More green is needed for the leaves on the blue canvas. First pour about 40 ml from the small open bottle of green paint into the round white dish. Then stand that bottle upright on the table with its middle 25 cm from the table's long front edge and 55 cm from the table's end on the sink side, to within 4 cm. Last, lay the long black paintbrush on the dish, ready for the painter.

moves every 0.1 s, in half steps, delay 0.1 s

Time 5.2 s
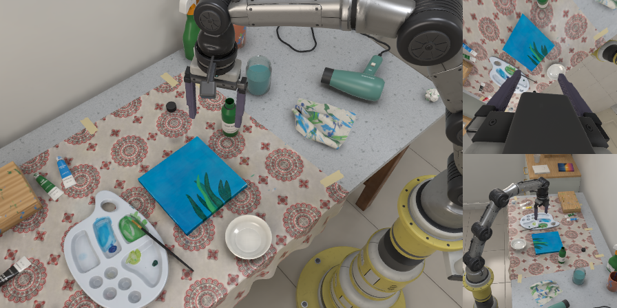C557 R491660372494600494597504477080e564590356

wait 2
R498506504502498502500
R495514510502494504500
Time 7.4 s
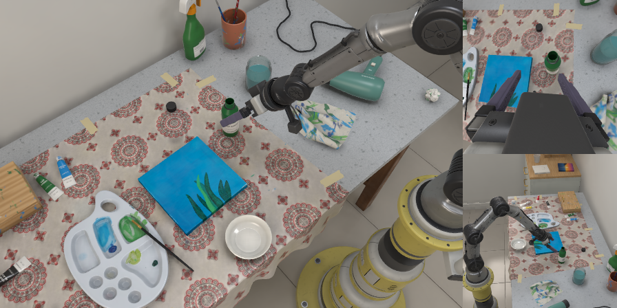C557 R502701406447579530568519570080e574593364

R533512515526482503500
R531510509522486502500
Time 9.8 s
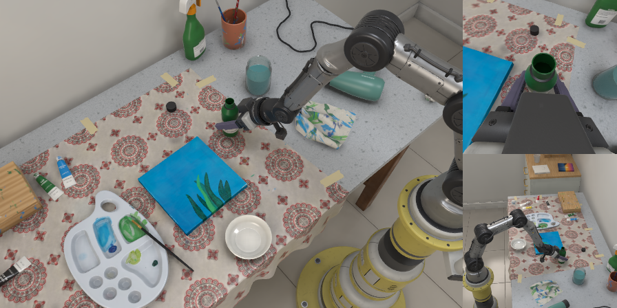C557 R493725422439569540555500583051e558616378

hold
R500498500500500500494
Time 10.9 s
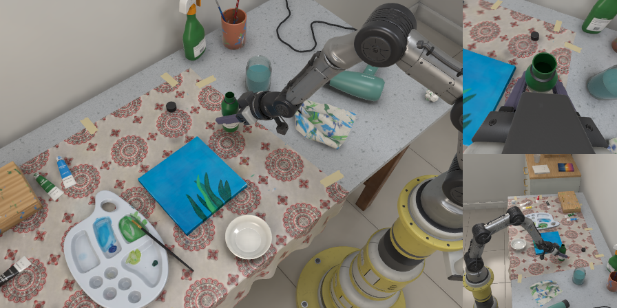C557 R493716421440569540555499584045e562610375

R520482416516480485500
R524502404520478482500
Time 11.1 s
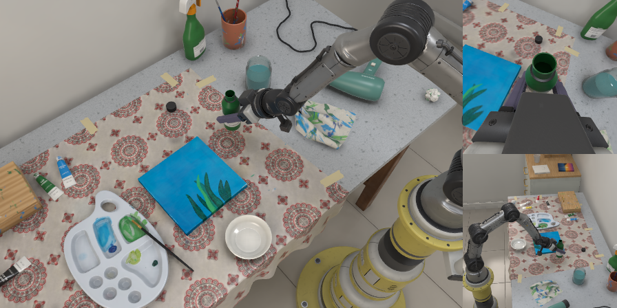C557 R494711414441570540551493586045e565605370

R522506402520478482500
R522508402520478482500
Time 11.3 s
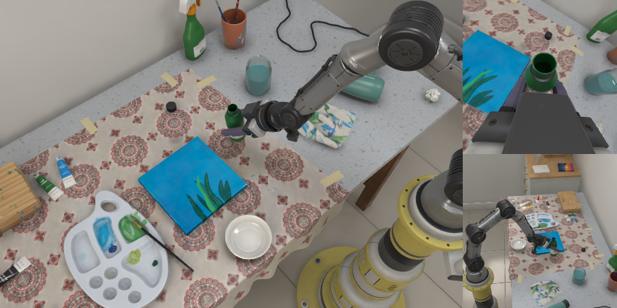C557 R497711404442571541543484589045e565602364

R522508404520478482500
R522510404520478482500
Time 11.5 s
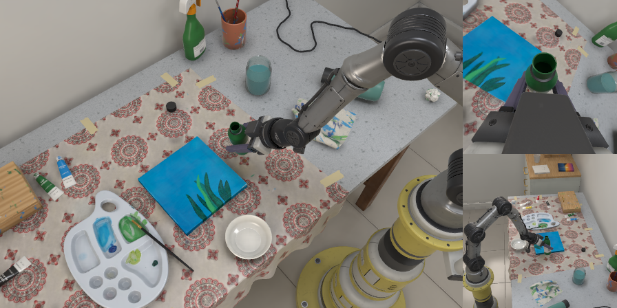C557 R500711393444571542534474590045e564600358

R522510404518478482500
R522510402518478482500
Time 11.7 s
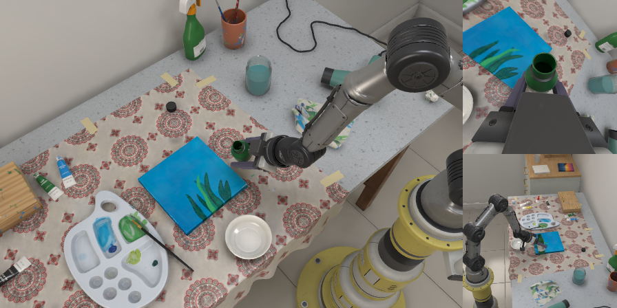C557 R502712382445572543524465590045e562599351

R522508404520478484500
R521508410518480484500
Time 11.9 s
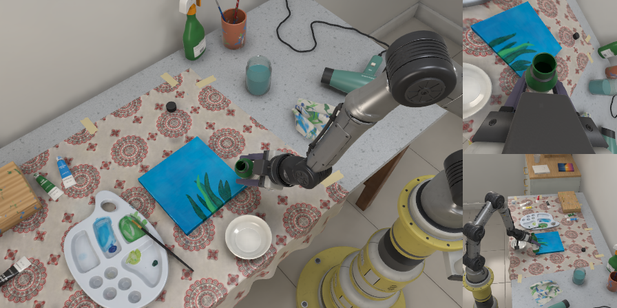C557 R504714371447573543514457589045e561599344

R518506417516482483500
R515506433513486487500
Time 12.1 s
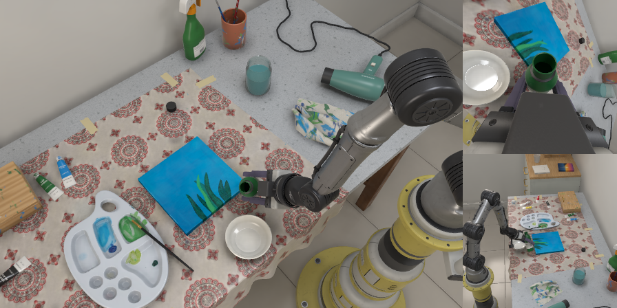C557 R507714361448573544505450587045e560599336

R511504453509490493500
R504502476504494496500
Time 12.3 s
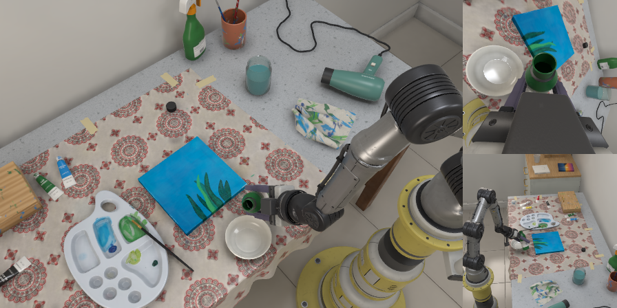C557 R508715353449573546497446584045e560599329

hold
R500500500
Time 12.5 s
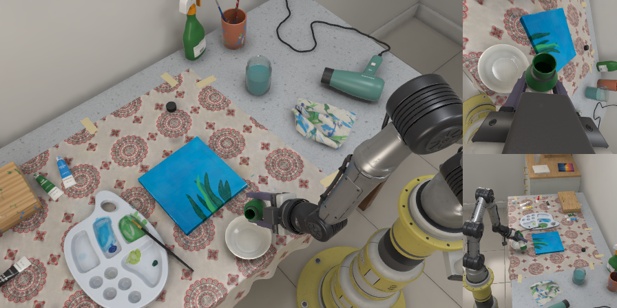C557 R509715350449573546494444583045e560599327

hold
hold
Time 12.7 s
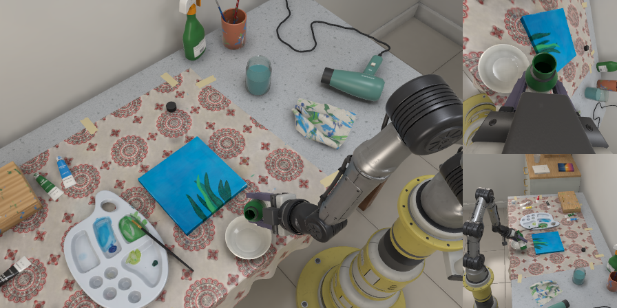C557 R509715350449573546494444583045e560599327

hold
hold
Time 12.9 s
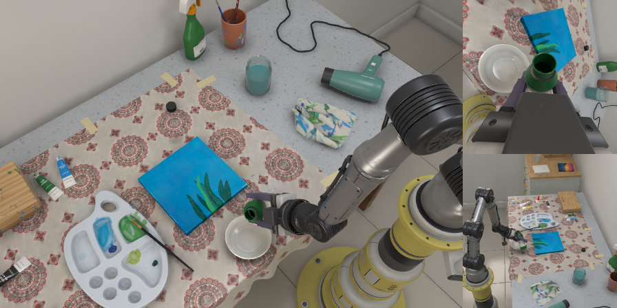C557 R509715350449573546494444583045e560599327

hold
R502502504506500497500
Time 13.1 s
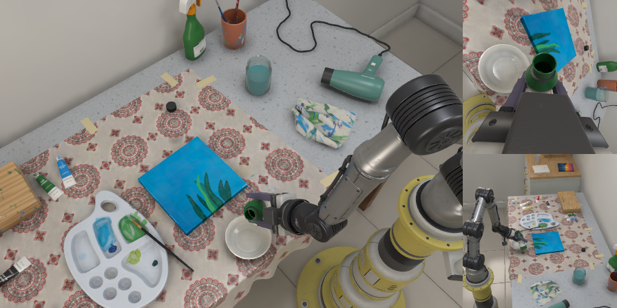C557 R509715350449573546494444583045e560599327

R505504509515500491500
R507506513521500488500
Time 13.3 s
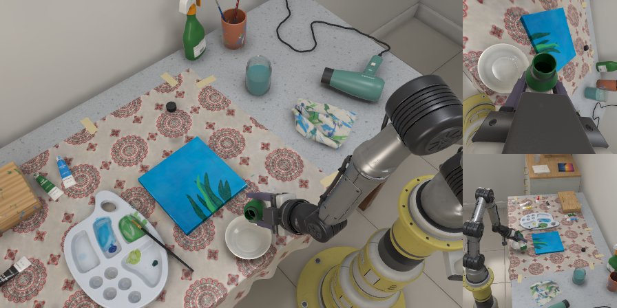C557 R509716351450573547493443582045e559600327

R509510515527500487500
R508512517531500487500
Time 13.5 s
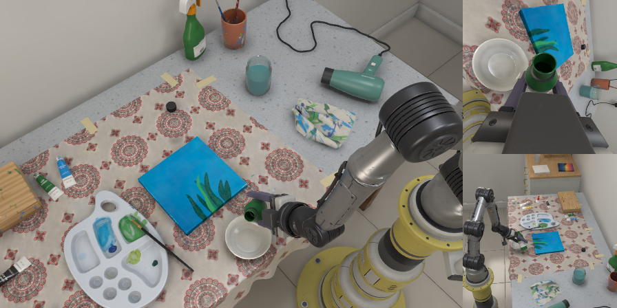C557 R510716352453571552491437577045e557601325

R509512515534500485500
R509510515534500483500
